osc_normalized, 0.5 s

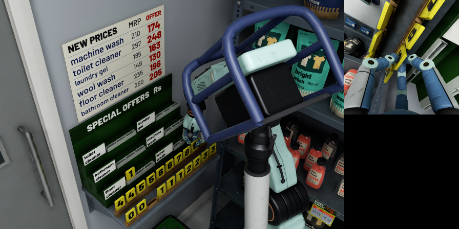R 424 -149 936, -1 0 -100, 100 -1 -1, 5, tips 0 -15 147, 8 5 147, -7 4 148. Base. Camera -254 697 1954, 54 -56 -63, -73 -69 0

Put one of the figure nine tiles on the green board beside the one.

[0.037, 0.096, 0.469, 0.010, -0.010, 0.000, 0.96, 0.000, 0.102, -0.044, -0.091, -0.051, -0.075, 0.099, -0.058, -0.083, 0.000, 0.000, 0.000]
